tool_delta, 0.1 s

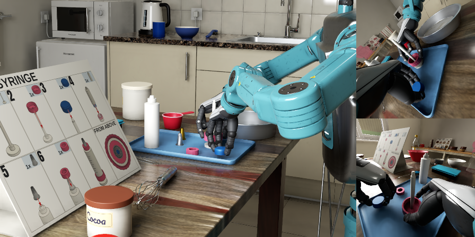R 104 389 1462, -1 79 -61, -100 -1 0, 29, tips 16 16 124, 15 75 125, 6 45 63. L 123 400 1356, 0 100 0, 50 0 -87, 27, tips 15 -26 124, 21 -67 125, 4 -69 125. Base. Camera 429, 0 23 97, 100 -1 0

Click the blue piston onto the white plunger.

R498500502500500500485t500525494i503476494m500500500 L504489459500500507485t501483496i499511497m500506498 B500500500
